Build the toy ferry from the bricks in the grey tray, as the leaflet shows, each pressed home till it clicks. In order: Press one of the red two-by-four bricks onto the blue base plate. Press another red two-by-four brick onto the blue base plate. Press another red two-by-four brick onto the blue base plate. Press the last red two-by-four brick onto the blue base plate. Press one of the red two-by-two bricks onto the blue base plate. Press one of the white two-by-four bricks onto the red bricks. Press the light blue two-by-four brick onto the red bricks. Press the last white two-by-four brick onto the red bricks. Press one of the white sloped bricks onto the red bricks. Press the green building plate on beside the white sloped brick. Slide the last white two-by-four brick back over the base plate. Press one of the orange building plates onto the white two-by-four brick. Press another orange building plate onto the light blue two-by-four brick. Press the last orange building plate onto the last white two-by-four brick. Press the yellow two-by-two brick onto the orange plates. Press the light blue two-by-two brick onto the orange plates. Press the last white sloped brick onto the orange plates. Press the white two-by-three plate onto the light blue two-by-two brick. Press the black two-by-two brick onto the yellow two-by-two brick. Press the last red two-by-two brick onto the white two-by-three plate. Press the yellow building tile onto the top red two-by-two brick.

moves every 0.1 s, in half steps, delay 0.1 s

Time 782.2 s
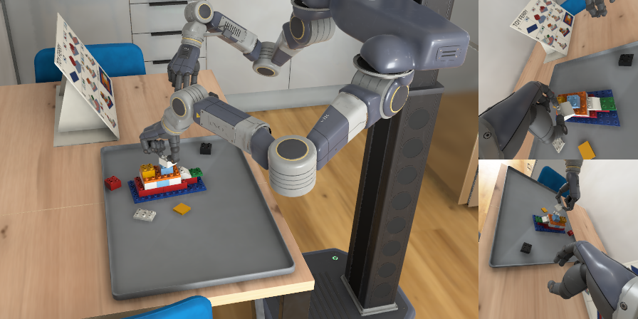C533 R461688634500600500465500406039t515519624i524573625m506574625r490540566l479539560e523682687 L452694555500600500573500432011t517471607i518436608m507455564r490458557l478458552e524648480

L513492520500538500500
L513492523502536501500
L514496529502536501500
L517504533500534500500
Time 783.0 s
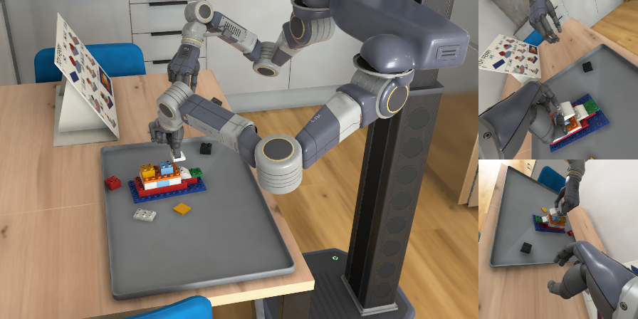C533 R461688634500600500465500406039t515519624i524573625m506574625r490540566l479539560e523682687 L457698566500600500534500406011t517471607i518436608m507455564r490458557l478458552e519653487

L503514499
hold
hold
hold
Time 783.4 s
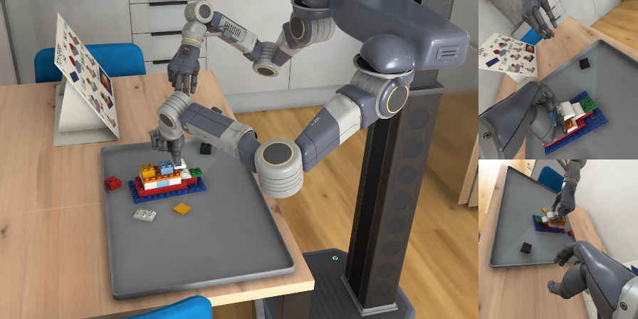C533 R461688634500600500465500406039t515519624i524573625m506574625r490540566l479539560e523682687 L457703566500600500533500406011t517471607i518436608m507455564r490458557l478458552e519655488

hold
L499500497
L497500498500498500500
L498504499
L500510500
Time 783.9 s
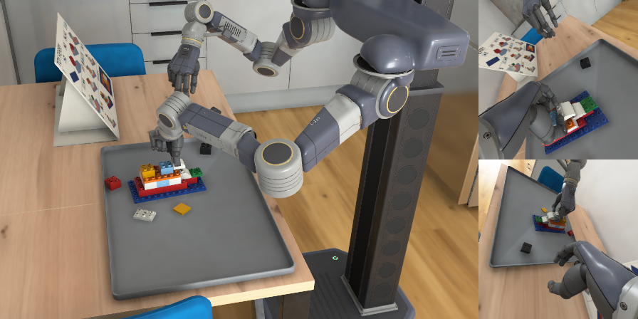C533 R461688634500600500465500406039t515519624i524573625m506574625r490540566l479539560e523682687 L456703566500600500534500406011t517471607i518436608m507455564r490458557l478458552e519655488

L503514499
L503516499
L504518498
L503518499
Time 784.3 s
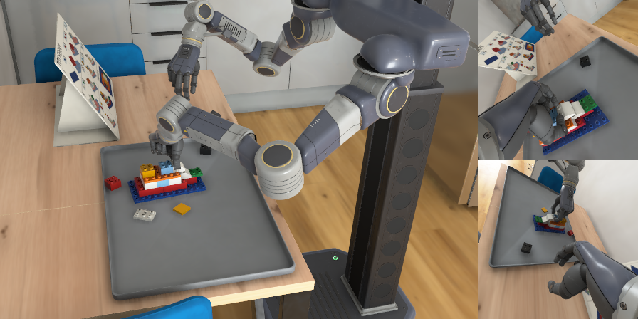C533 R462688634500600500465500406039t515519624i524573625m506574625r490540566l479539560e523682687 L456705566500600500534500406011t518471607i518436608m507455564r490458557l478458552e519656488

L503520499
hold
hold
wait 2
L503508499t500495498i500505498
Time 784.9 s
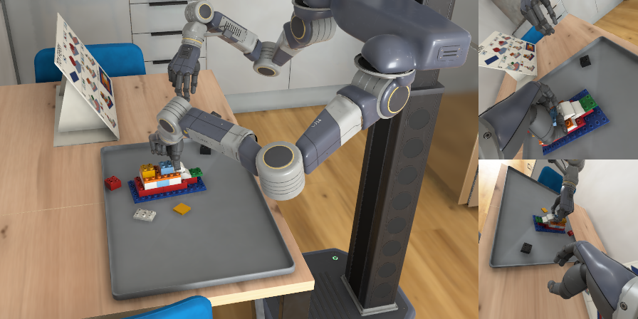C533 R462688634500600500465500406039t515519624i524573625m506574625r490540566l479539560e523682687 L456705566500600501534501406011t518471606i518436607m507455564r490458557l478458552e519657488

L503498499t500499500i500501500
L503498499t500502500i500499500
Lt500504501i500497500
Lt500505500i500495500
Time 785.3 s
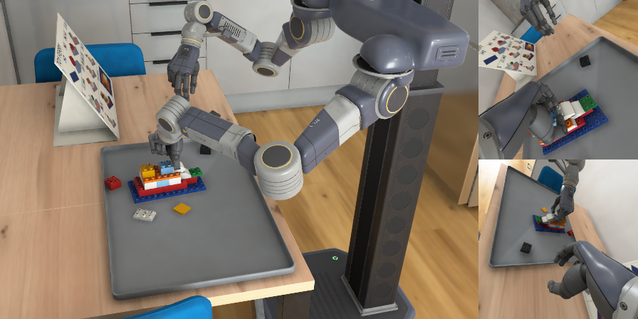C533 R461688634500600500465500406039t515519624i524573625m506574625r490540566l479539560e523682687 L456705566500600500534500406012t518472606i518436607m507455564r490458557l478458552e519657488

L504494498t499508500i499491500m500501503r500501502l500501502
L500482493t498509501i499490500m500501506r500503503l500501503e499486494
L496472485502496501500t498506500m500502508r500501506l501502505e499478490
L490482472500484500500t499503500i499496500m500501507r500501504l500501503e507486486
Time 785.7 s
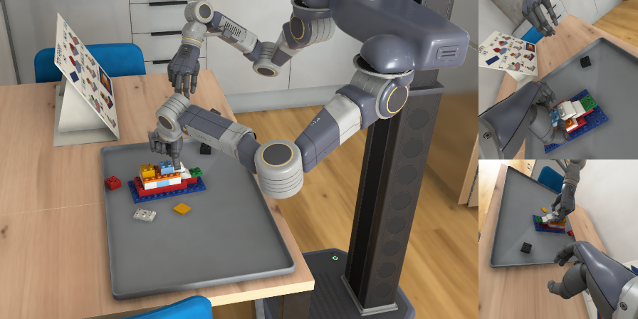C533 R461688634500600500465500406039t515519624i524573625m506574625r490540566l479539560e523682687 L456703565500600500534500406026t516482607i517426607m507456568r490460559l478459554e519656488

L483494460500472500500r500500503l500500503
L481500456500468500500r500500502l500500502
L483502460500466500500m500500501r500500502
L485502461500466500500r500500502
